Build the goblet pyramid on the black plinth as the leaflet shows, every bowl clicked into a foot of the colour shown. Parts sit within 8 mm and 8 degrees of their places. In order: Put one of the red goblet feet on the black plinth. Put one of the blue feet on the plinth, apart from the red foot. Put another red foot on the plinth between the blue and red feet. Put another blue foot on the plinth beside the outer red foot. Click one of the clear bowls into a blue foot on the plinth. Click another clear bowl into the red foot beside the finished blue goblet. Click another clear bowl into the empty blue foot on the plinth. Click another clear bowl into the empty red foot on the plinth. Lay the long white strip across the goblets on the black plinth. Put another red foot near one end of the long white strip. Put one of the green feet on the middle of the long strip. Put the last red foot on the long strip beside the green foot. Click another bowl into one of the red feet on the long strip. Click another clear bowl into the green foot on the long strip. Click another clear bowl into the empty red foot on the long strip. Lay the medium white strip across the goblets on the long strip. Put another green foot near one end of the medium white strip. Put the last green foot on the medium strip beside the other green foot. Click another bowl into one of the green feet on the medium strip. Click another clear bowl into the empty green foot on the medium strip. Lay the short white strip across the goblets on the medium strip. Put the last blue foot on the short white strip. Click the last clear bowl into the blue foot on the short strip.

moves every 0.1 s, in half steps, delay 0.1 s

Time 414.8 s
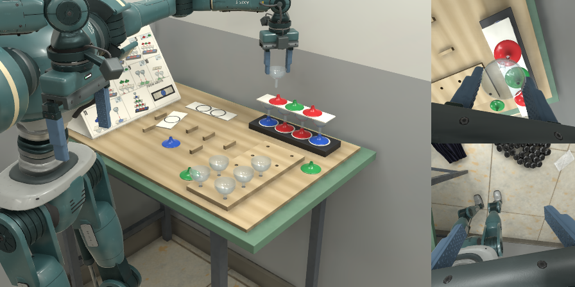C529 R445601439500600500463500407110e376546410 L547646637500600499598500520055e471591644

L500522500
L499508498
hold
hold
L504506498
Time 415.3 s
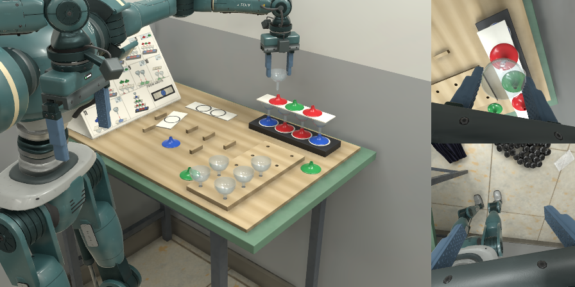C529 R445601439500600500463500407110e376546410 L547650637500600500598500520055e472591643

L506514499
L505516497
L502514499
L500512500
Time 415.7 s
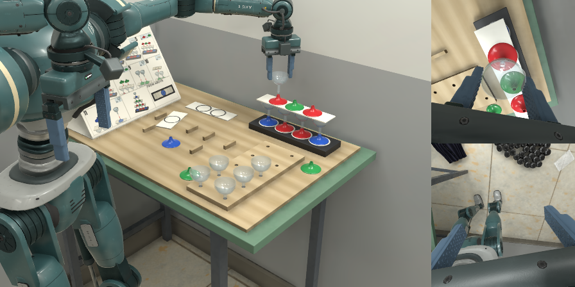C529 R445601439500600500463500407110e376546410 L548652637500600500598500520055e473591642

L500508500
L500506500
L500506500
hold
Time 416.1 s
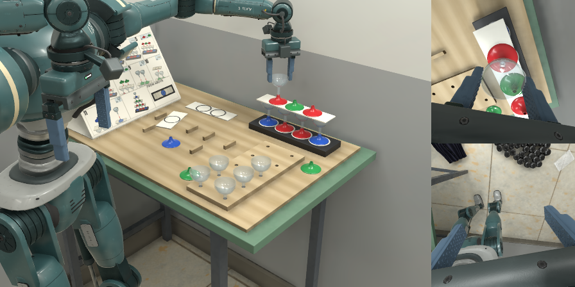C529 R445601439500600500463500407110e376546410 L548654637500600500598500520055e473592642

hold
hold
L500506500
L500514500
L498522501
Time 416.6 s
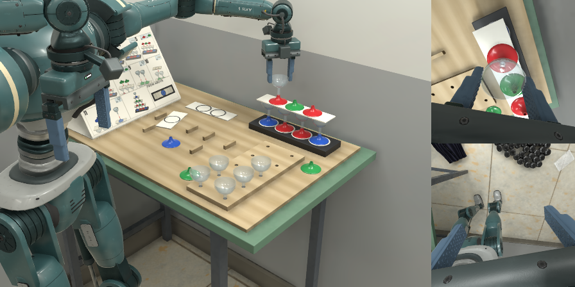C529 R445601439500600500463500407110e376546410 L548654637501600500598499520055e473592642

L498528501
L499528503
hold
L499518503
L501508502
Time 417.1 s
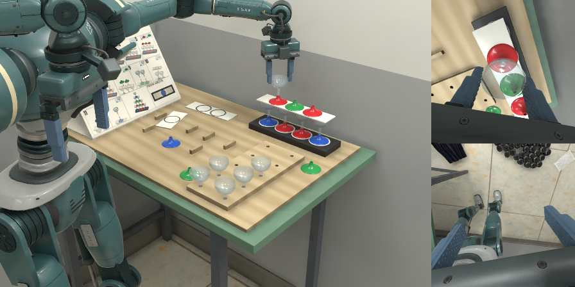C529 R445601438500600500463500407110e376546410 L548655637502600500598499520055e473592642

L501500502
L500492500
L498492501
hold
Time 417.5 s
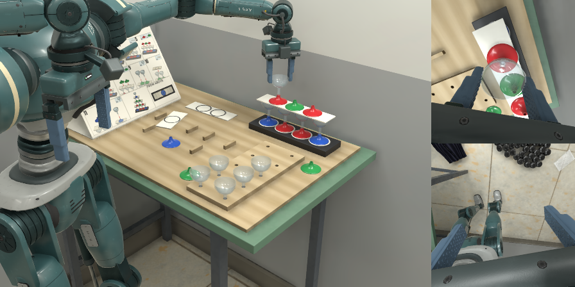C529 R445601439500600500463500407110e376546410 L548654637500600500598500520055e473592642

L500498500
hold
hold
L502504499
L502508499
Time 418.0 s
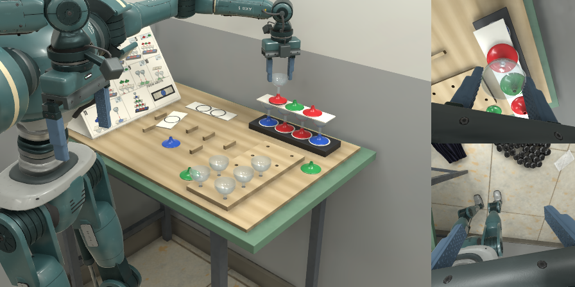C529 R445601439500600500463500407110e376546410 L548653637500600500598500520055e473592642

L500508500
L500506500500500500519
hold
hold
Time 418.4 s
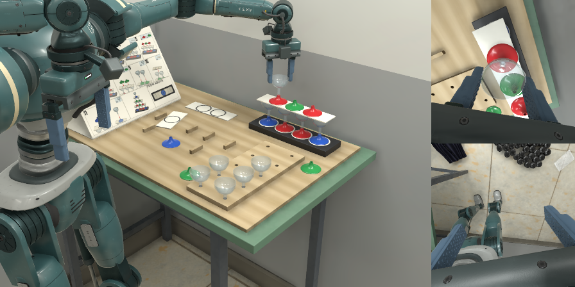C529 R445601439500600500463500407110e376546410 L548655637500600500598500520057e473592642

hold
hold
hold
L500486500
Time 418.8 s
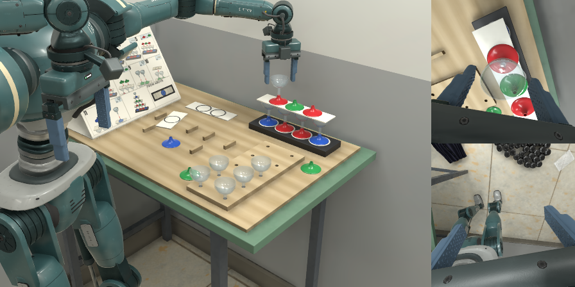C529 R445601439500600500463500407110e376546410 L548655637500600500598500520074e473592642

L498470496
L493460477500500500503
L487460453
L480476427
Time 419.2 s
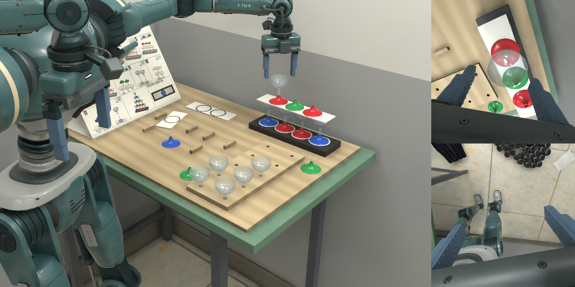C529 R445601439500600500463500407110e376546410 L547649634500600500598500520077e472591643

L476496409
L475516403
L475528403
L476540405
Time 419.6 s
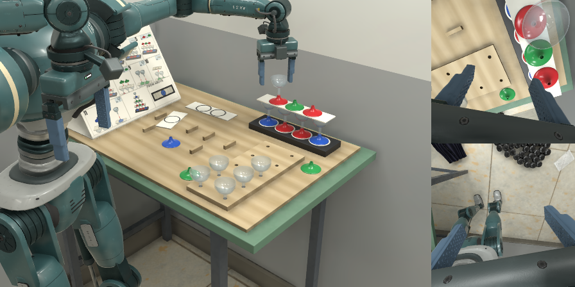C529 R445601439500600500463500407110e376546410 L542649614500600500598499520077e472591643

L478544408
Re500500500 L477546411e526500480
L476546409
L476546409
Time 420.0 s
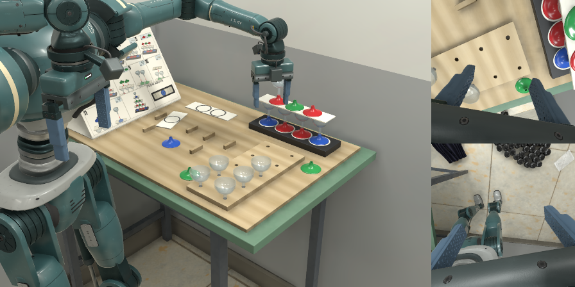C529 R445601439500600500463500407110e376546410 L537658595500600500598500520077e476592640

L477546411
L477546411
L477546411
L477548415
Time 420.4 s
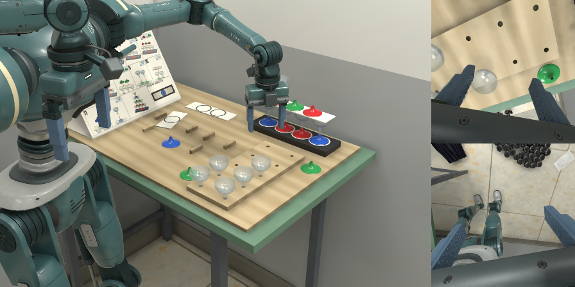C529 R445601439500600500463500407110e376546410 L532668575500600500598500520077e484594633

L480548425e537514454
L487542453e526508467
L497532481
L501520497
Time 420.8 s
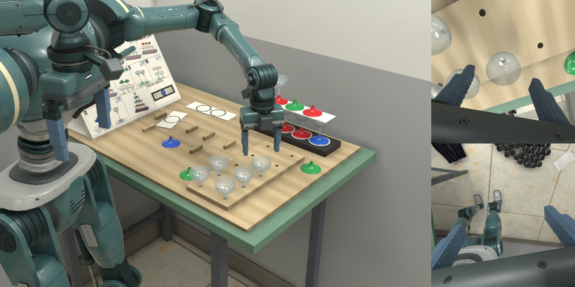C529 R445601438500600500463500407110e376546410 L528678562500600500598500520077e492597624

hold
hold
hold
L500514500
L502528499
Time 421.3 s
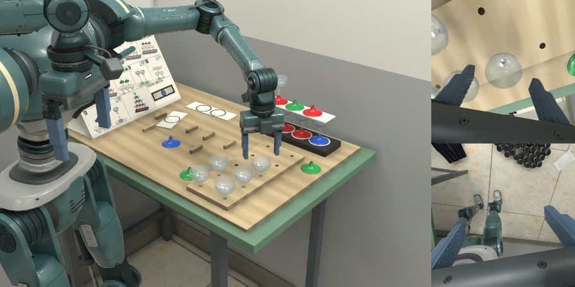C529 R445601439500600500463500407110e376546410 L528680562500600500598500520077e492598623

L502532499
L500528500500500500467
L501518502
L500508500
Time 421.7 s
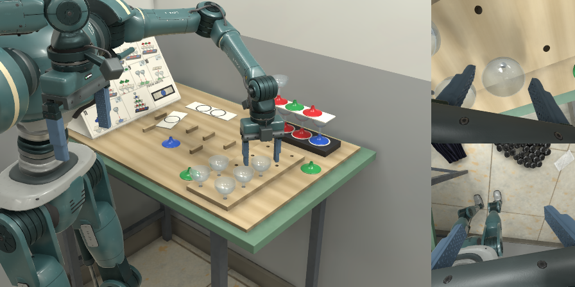C529 R445601439500600500463500407110e376546410 L528686562500600500598500520071e493600622

L500502500
hold
hold
L500484500
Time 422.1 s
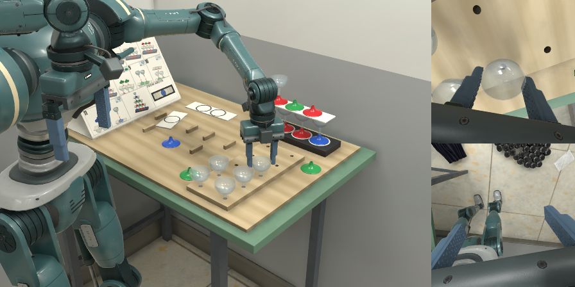C529 R445601439500600500463500407110e376546410 L529686562500600500598500520055e493600621

L502464504
L514446527
L526438554
L535440577
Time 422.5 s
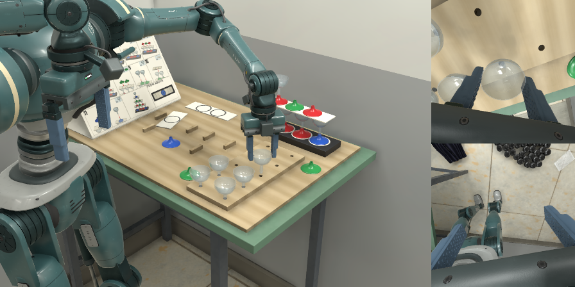C529 R445601438500600500463500407110e376546410 L530680564500600500598500520055e492598624

L540446587
L543450593
L543450593
L543450593
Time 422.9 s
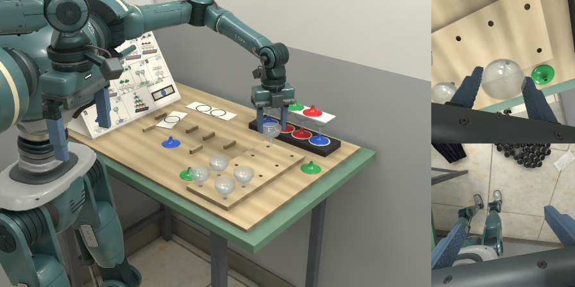C529 R445601439500600500463500407110e376546410 L538668582500600499598500520055e485594633

L543450593e486486516
L543450593e490486507
L543452593e495486503
L542452591
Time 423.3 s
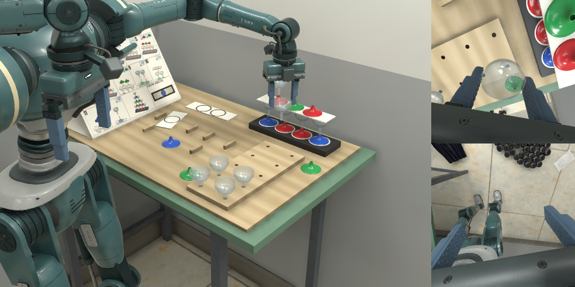C529 R445601439500600500463500407110e376546410 L547657602500600499598500520055e481592636

L544452590
L540464583
L534480570
L521504541
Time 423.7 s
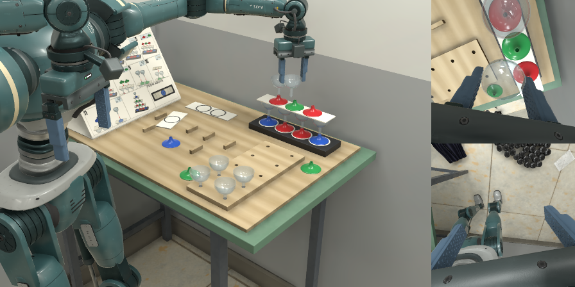C529 R445601439500600500463500407110e376546410 L556647621500600499598500520055e482590635

L507522514
L500520500
hold
hold
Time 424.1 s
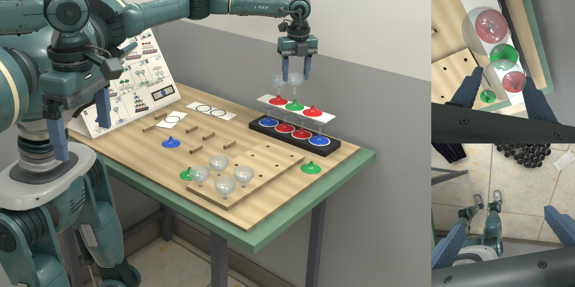C529 R445601439500600500463500407110e376546410 L559649627500600500598500520055e484590633

hold
L504508498
L505516497
L503518496
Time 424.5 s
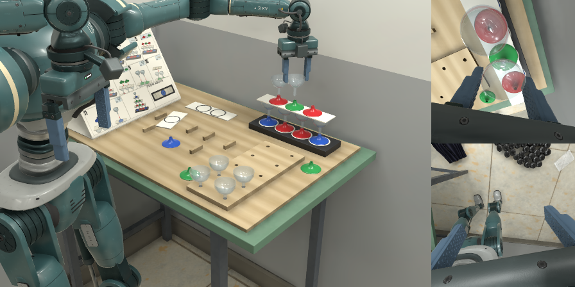C529 R445601439500600500463500407110e376546410 L559651626500600500598500520055e484591633

L502516499
L500510500
L500508500
L500506500
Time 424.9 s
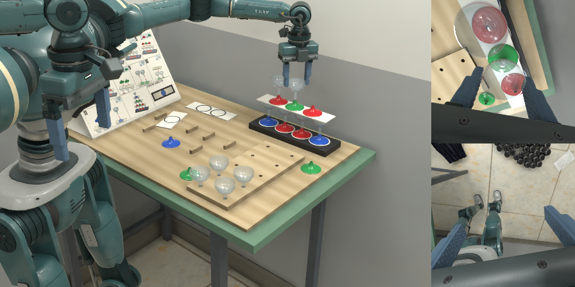C529 R445601439500600500463500407110e376546410 L560654626500600500598500520055e485592632

L500506500
hold
hold
L500508500
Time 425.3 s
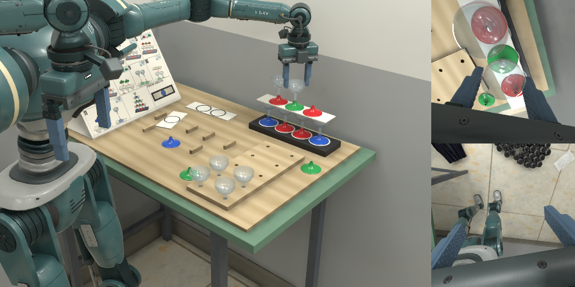C529 R445601439500600500463500407110e376546410 L560654626500600500598500520055e485592632

L500514500
L499522503
L499530503
hold
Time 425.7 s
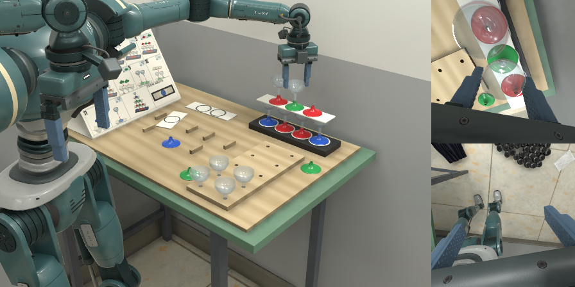C529 R445601438500600500463500407110e376546410 L559655626501600500598499520055e485592632

hold
L501518502
L501510502
L501500502
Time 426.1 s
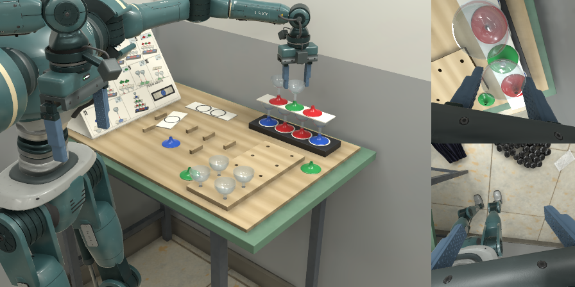C529 R445601438500600500463500407110e376546410 L560655626501600500598499520055e485592632

L501494502
L500492500
hold
hold
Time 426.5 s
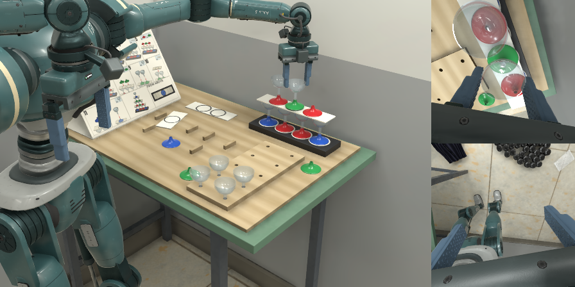C529 R445601439500600500463500407110e376546410 L560654626500600500598500520055e485592632

hold
L499504503
L499508503
L501508502
L500504500500502500519
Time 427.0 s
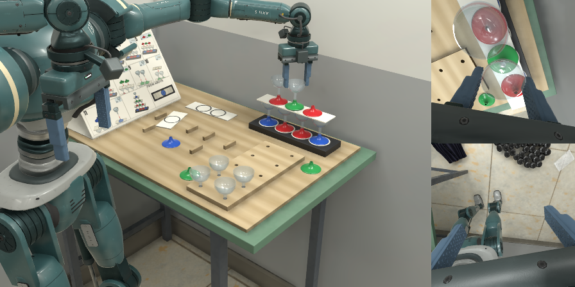C529 R445601439500600500463500407110e376546410 L560655626500600500598500520055e485592633

L500504500
hold
hold
hold
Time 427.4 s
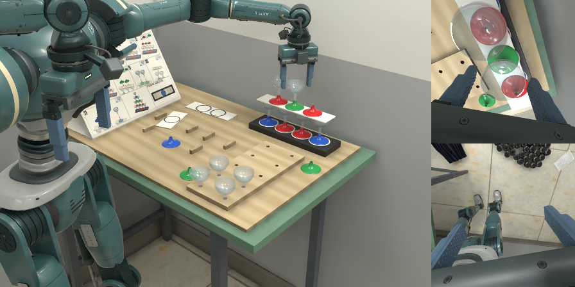C529 R445601439500600500463500407110e376546410 L560655626500600500598500519074e485592632

hold
L500484500
L496466497
L477458478500500500503
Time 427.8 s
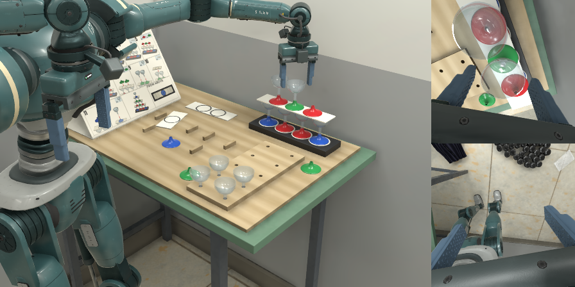C529 R445601439500600500463500407110e376546410 L560653626500600500598500519074e485592633

L457462455
L438480435
L428502425
L424522422
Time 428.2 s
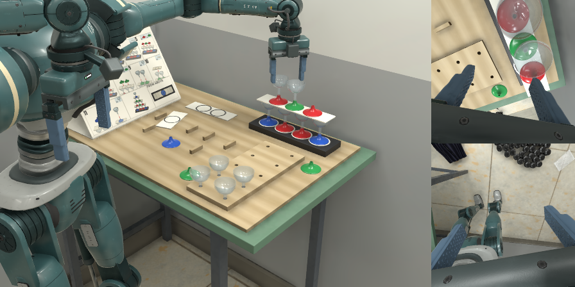C529 R445601439500600500463500407110e376546410 L549647616501600500598499519077e479590638

L426534421
L426540421
L427544423
L426546426
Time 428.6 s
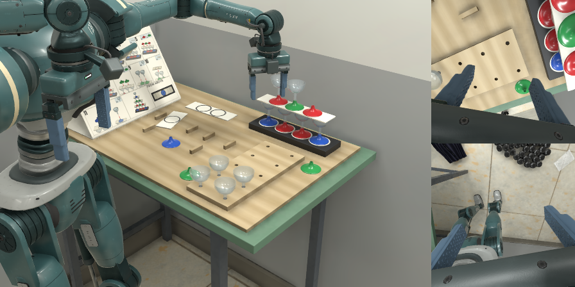C529 R445601439500600500463500407110e376546410 L534654599501600500598499519077e473592643

Re498500501 L426546426e504500498
L428546425
L429544424
L428546425
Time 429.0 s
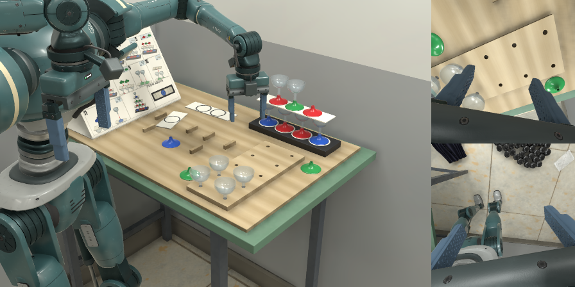C529 R445601439500600500463500407110e376546410 L518664583500600500598500519077e473593642

L429544427
L432544429500500500500
L438544435
L460544457
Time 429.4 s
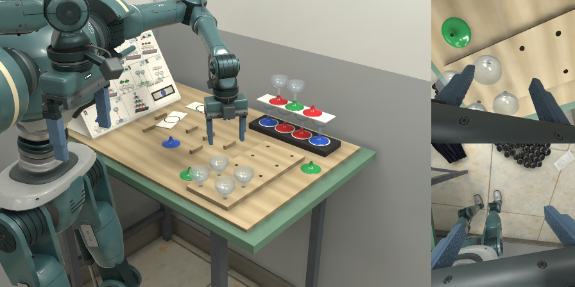C529 R445601439500600500463500407110e376546410 L503673568500600500598500519077e480595637

L482538482e517508485
L496524497
hold
hold
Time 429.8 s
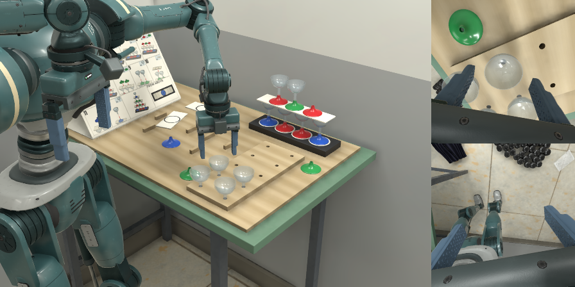C529 R445601439500600500463500407110e376546410 L499680564500600500598500519077e484598633

hold
L502512499
L504526498
L502532499
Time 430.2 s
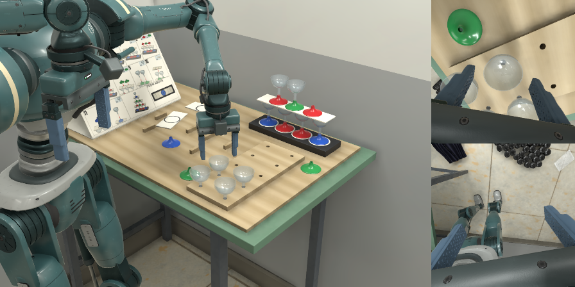C529 R445601439500600500463500407110e376546410 L499682564500600500598500519077e484598632

L501528497500500500467
L500518500
L500508500
hold
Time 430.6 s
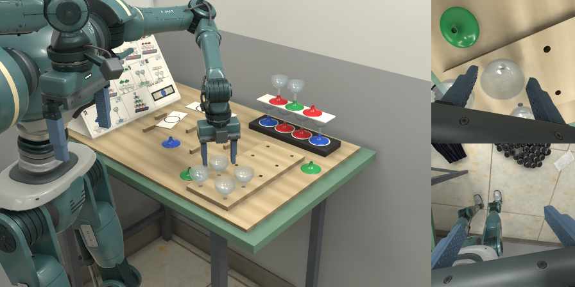C529 R445601439500600500463500407110e376546410 L499687563500600500598500520064e486600631

hold
hold
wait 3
L500484500
L504468503
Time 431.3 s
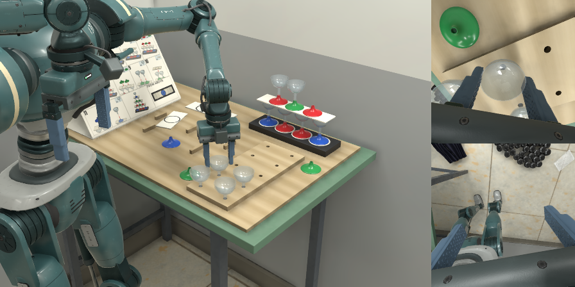C529 R445601439500600500463500407110e376546410 L499687563500600500598500520055e486600631

L521452514
L542444530
L562448547
L573458555
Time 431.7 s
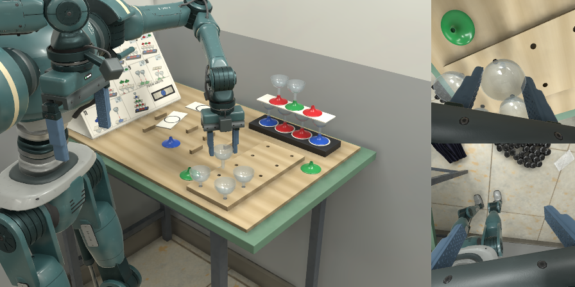C529 R445601439500600500463500407110e376546410 L504677566500600500598500519055e483597634

L579462558
L581462557
L579462558
L579460558e501486502
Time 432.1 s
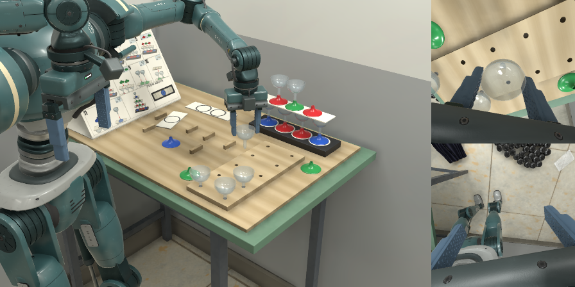C529 R445601439500600500463500407110e376546410 L520669579500600500598500520055e478594638

L579462558e507486496
L581462557e511490487
L579462558500500500500e517492485
L580460560e521490480
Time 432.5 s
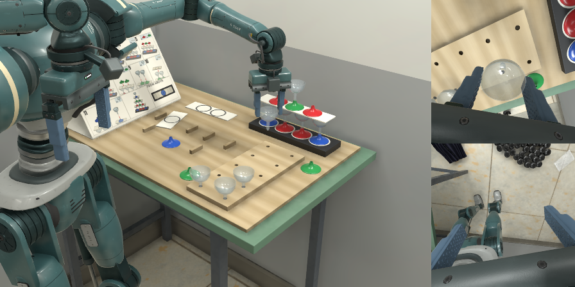C529 R445601439500600500463500407110e376546410 L538660591500600500598500519055e480592637

L579460558
L579462558
L581462557
L578466556
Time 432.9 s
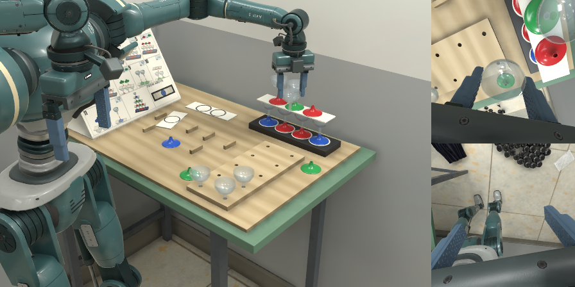C529 R445601439500600500463500407110e376546410 L555652604500600499598501519055e485590632

L571478551
L557494541
L532514524
L512524510
